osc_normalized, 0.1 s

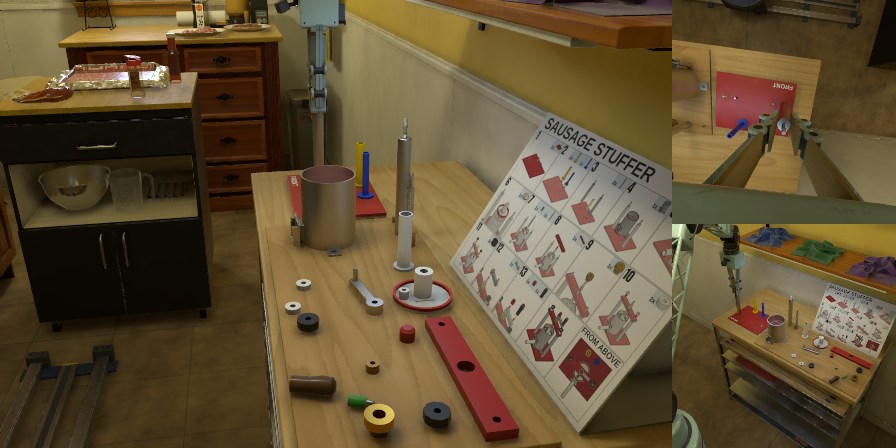R 834 417 1067, 0 0 -100, 1 100 0, 24. Base. Camera 656 -946 1378, 14 90 -41, 99 -16 -1

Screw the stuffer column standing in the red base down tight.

[0.000, 0.000, 0.000, 0.002, 0.004, -0.243, 1.00, 0.000, 0.000, 0.000]
